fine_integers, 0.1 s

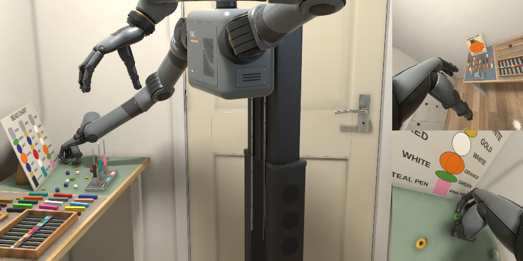R 428 -728 0, 5 -4 -100, 61 -79 6, 6, tips 17 29 107, 25 60 109, 6 44 68, -13 40 60. L 464 275 471, 6 -1 -100, -100 0 -6, 96, tips 17 13 122, 29 -106 123, 6 -107 125, -18 -107 121. Base. Camera 723 1417 639, -36 -90 -23, -93 38 -2
42800,-72774,36,29242,10007,512,640,1726,2907,10744,2514,6015,10906,560,4379,6835,-1326,4043,6032,46389,27454,47069,-21951,21993,-807,9600,1686,1264,12196,2906,-10598,12349,560,-10690,12459,-1799,-10703,12099,0,0,0

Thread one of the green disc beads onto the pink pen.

42738,-72703,1207,29240,10006,508,0,1811,3186,10651,2515,5660,10764,560,4376,6670,-1325,4142,5874,46393,27391,47057,-21950,21992,-804,9600,1684,1264,12196,2906,-10598,12349,560,-10690,12459,-1799,-10703,12099,0,-2,-1
